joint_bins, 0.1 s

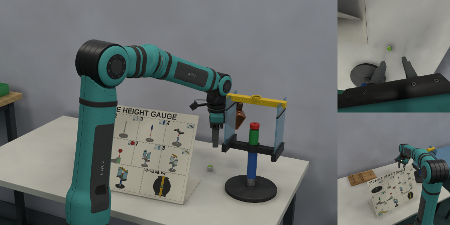R joints 20 4 109 0 67 49, 636 -209 114, 0 0 -100, 93 36 0, 44. Camera -1015 -723 840, 87 37 -34, 39 -92 0

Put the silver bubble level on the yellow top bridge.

128 129 133 128 123 126 102
